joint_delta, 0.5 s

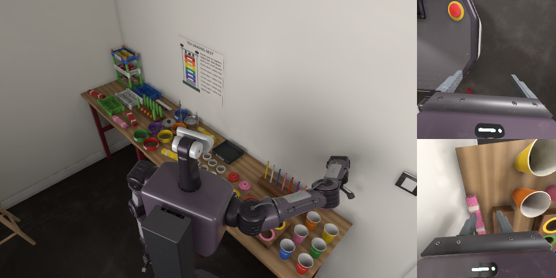R joints 95 50 -120 49 -69 23 25, 564 -495 894, 4 7 -100, -92 38 -1, 46. L joints 8 20 -120 30 3 -8 117, 74 293 393, 0 0 -100, 0 100 0, 110. Torso joints 746. Base. Camera -498 -331 2101, 68 32 -66, 42 -91 0

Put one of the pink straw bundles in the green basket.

R451536522590637375518508 B500500500
